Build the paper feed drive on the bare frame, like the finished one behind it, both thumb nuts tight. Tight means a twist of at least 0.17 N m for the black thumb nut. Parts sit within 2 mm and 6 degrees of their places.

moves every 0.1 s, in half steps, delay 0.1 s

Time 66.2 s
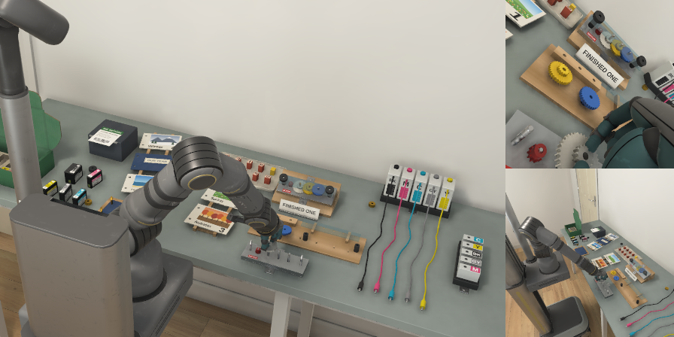C534 R531776570500600500556500583005t515525591i516548591m505537553e484671507

R522482518i500497499m500500501
R518492516m500500502
Ri500498499
R503498503m500500502
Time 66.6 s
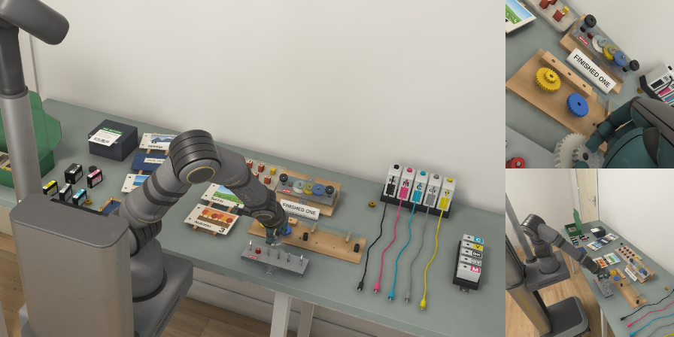C534 R534773573500600500556500583006t515524590i515548591m505537554e484670510

hold
hold
hold
R499502498
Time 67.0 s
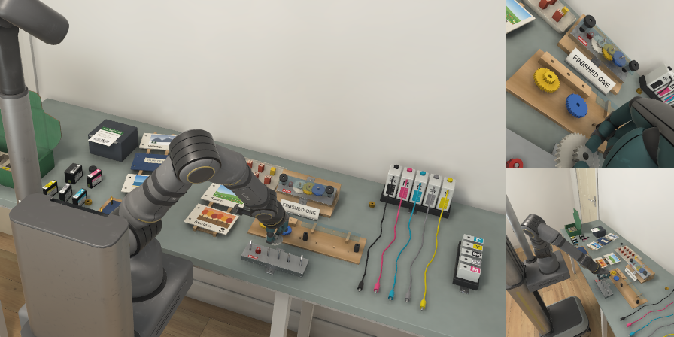C534 R535773573500600500556500583006t515524590i515548591m505537556e484670510

R496506498
R493508495
R492508496
R492508493
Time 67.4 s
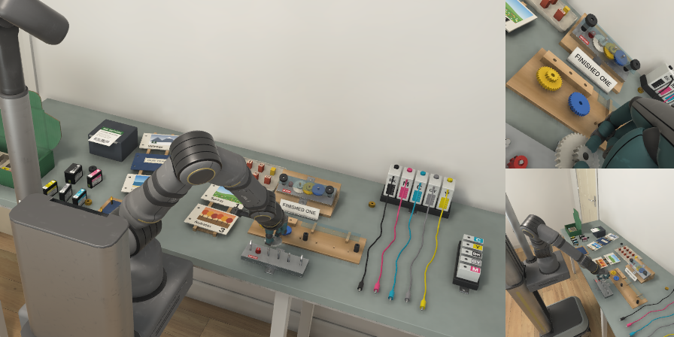C534 R534774572500600500556500583006t515524590i515548591m505537556e484671509

R492510493
R492510493
R492510496
R492508496
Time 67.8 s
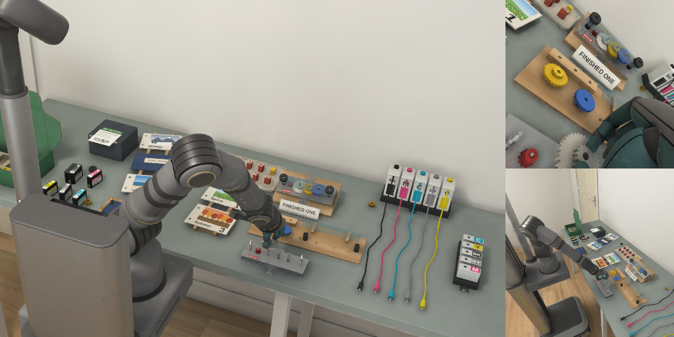C534 R532776571500600500556500583006t515524590i515548591m505537556e485671508

R495508497
R496506498
R500506500
R500504500
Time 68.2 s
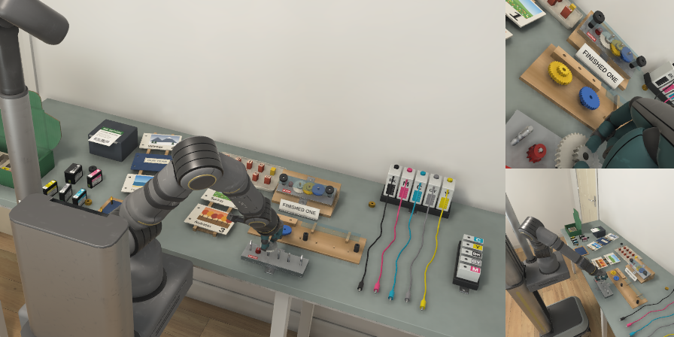C534 R531777570500600500556500583006t515524590i515548591m505537556e486672507

R501504502
hold
R501504502
hold
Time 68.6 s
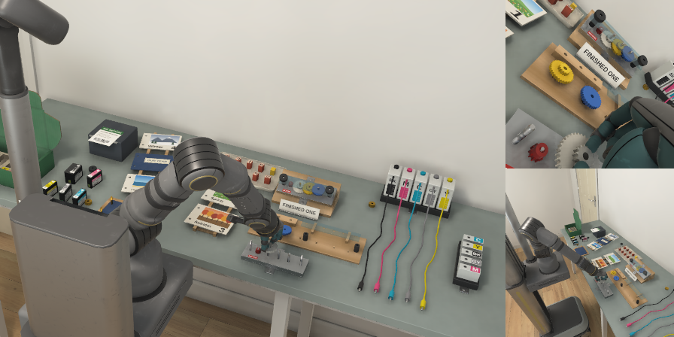C534 R531778570500600500556500583006t515524590i515548591m505537556e486672507

R500504500
hold
R500506500
R501510502
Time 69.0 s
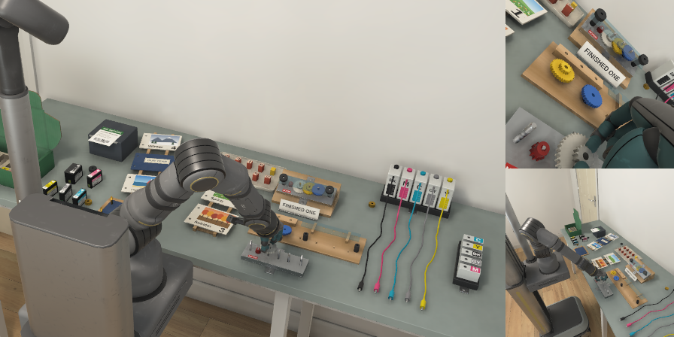C534 R531779570500600500556500583006t515524590i515548591m505537556e487673506

R501512502t499500500
R500514503
R498514501t499502500i501496499
R500514500
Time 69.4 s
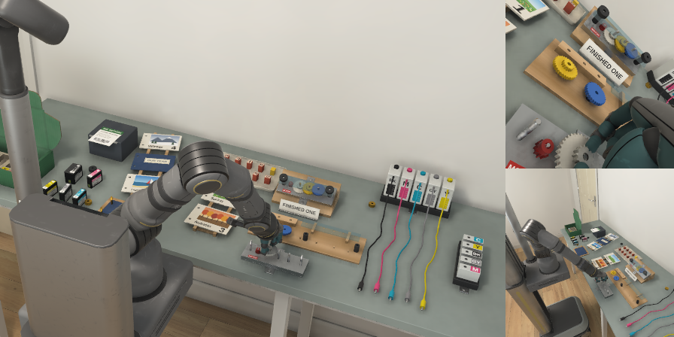C534 R531781570500600500556500583007t515524591i515548591m505537556e489674506

R500514500
R500514500
R501514502
R501512502
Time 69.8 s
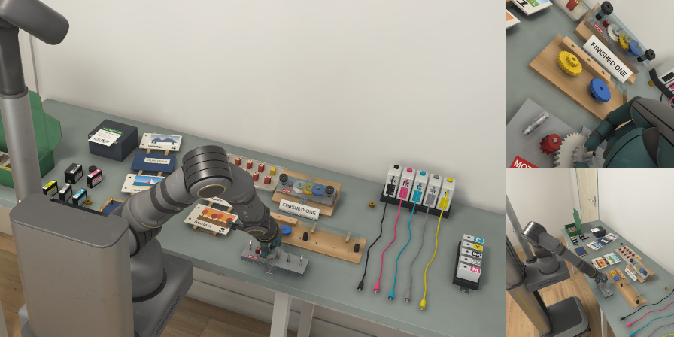C534 R531784570500600500556500583006t514524591i516548592m505537556e490676506

hold
R498504501
hold
hold
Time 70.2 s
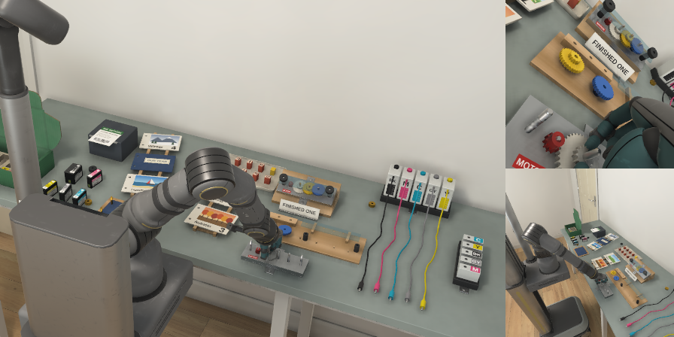C534 R531785570500600500556500583006t514525591i516548592m505537556e492677506

R500502500500498500500i500498499
Rt500501500i500499500
Rt500499500i500501500
Rt500498500i500501500
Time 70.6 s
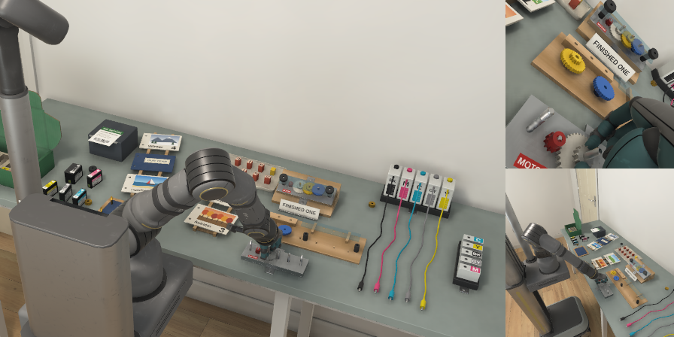C534 R531785570501600500555500583006t514524591i516549592m505537556e492677506

Rt500497500i500502500
R501500502t500496500i500503500
Rt499493501i499510500m500500502
Rt499494500i498510500m500499504
R500488500i498510500m500500505
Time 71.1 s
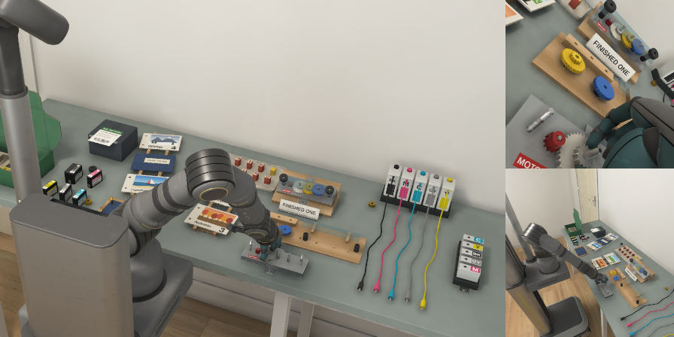C534 R531785570500600500555500583016t514518591i515557592m505537557e492677506

R500472500i499503500m500500504
R500458500t500502500i500499500m500500503
R500452503t500504500
R501464502t501504500i500498500
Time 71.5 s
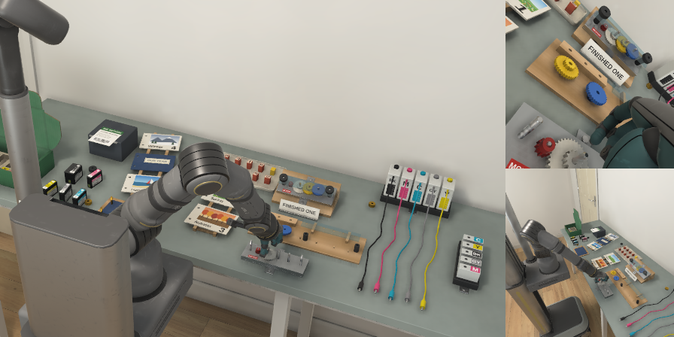C534 R531779570501600500555500583017t513518591i514559592m505537562e487673506

R501480502
hold
hold
hold
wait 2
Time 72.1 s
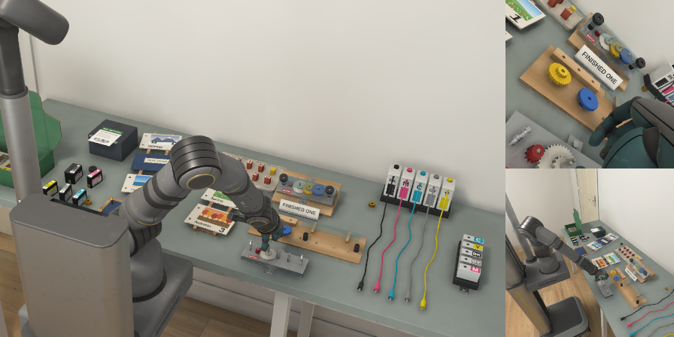C534 R531776570500600500555500583014t514520591i514558592m505537562e485671507

hold
R501498502
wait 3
Ri500500501m500500501
Rt500497505i500505507m499500507
Rt500487512i501516513m499507524
Rt500475513i504526512m499529539
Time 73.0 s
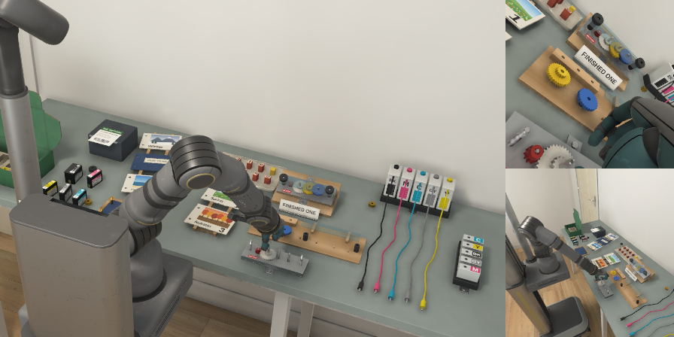C534 R531776570501600500555500583020t514517596i514564599m505536570e485671507

Rt501473508i504525505m501551535
Rt499480501i505515500m501541521
Rt498490499m501528504
Rm500513500
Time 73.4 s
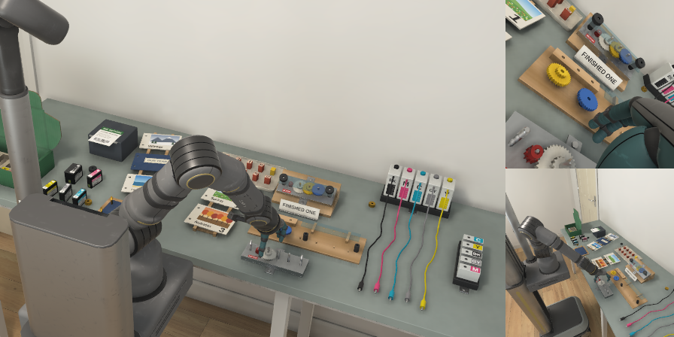C534 R531776570500600500555500583081t514491603i519589604m505582606e485671507

hold
Rm500504500
R501492507500504500500t500510501i500491501m500491500
R500480516500510500500t500511501i500486501m500488500
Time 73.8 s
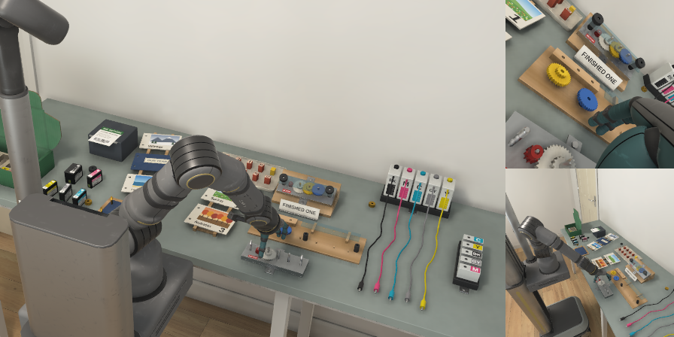C534 R531776570500600500556500583081t512490603i520589604m505589605e485671507

R497474528498520501500t500513501i500486501m500488500
R494476541498530501500t500512500i500489500m500488500
R493484549498536501500t500502500i501500500m500499500
R495490551500538500500t500507500i500497500m500497500
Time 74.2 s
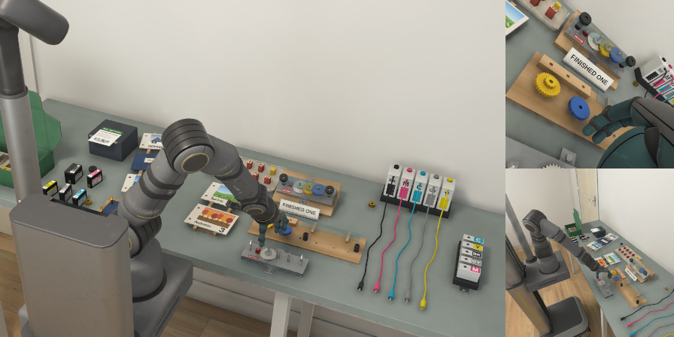C534 R530772576499600499568501573055t513505605i520572606m505574605e478666519

R498494548502536499500t500504500i500497500m500497500
R496496547502534499500i500496500m500495500e464496580
R495500545500534500500t500503500i500497500m500495500e465500575
R495500548499536498500t500503500m500498500
